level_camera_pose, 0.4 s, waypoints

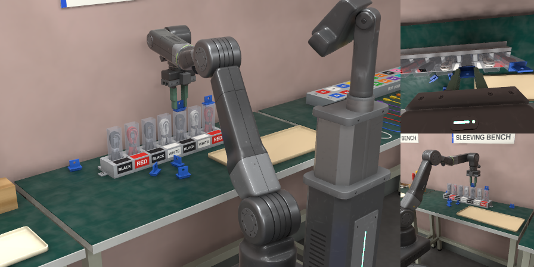R -75 572 1808, 0 100 0, 76 0 65, 31. Base. Camera 739, 0 35 94, 100 1 0
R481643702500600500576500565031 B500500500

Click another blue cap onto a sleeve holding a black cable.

R481647702500600500576500565021
